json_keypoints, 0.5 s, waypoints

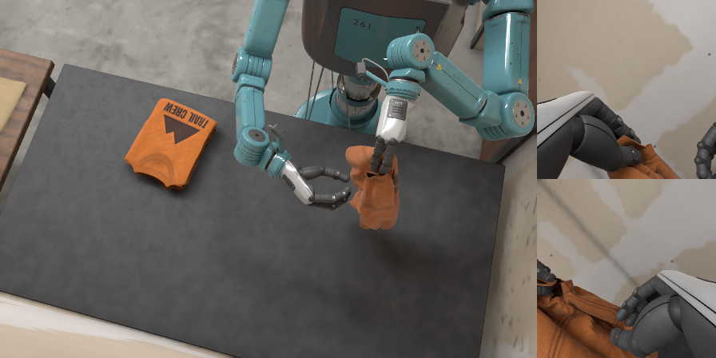R 526 -19 396, -27 96 -9, 96 28 0, 12, tips 16 34 123, 21 59 124, 4 63 125. L 510 32 512, 58 -1 -82, -82 0 -58, 0, tips 13 -36 125, 22 -50 126, 4 -50 127. Base. Camera 901 -85 1528, -30 -8 -95, -21 98 -2
{"right": {"points": [558.5, -133.5, 406.9, 510.1, -23.0, 396.4, 541.0, -14.2, 396.5], "thumb": [15.6, 34.2, 123.0], "index": [20.9, 59.2, 123.9], "middle": [4.3, 63.4, 124.6]}, "left": {"points": [440.3, 32.6, 609.5, 501.4, 31.7, 505.8, 517.8, 31.8, 517.3], "thumb": [13.2, -35.7, 125.2], "index": [21.5, -50.0, 125.6], "middle": [3.7, -49.8, 126.8]}, "base": [0.0, 0.0, 0.000]}

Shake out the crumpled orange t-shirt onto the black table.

{"right": {"points": [550.1, -106.6, 402.7, 501.0, 4.0, 392.2, 537.5, 13.8, 392.2], "thumb": [15.3, 30.2, 124.3], "index": [20.9, 63.3, 125.3], "middle": [4.3, 63.3, 125.6]}, "left": {"points": [440.0, 32.5, 610.0, 501.1, 31.7, 506.3, 517.4, 31.8, 517.8], "thumb": [20.3, -77.8, 102.8], "index": [18.0, -24.8, 111.9], "middle": [5.0, -33.6, 117.6]}}
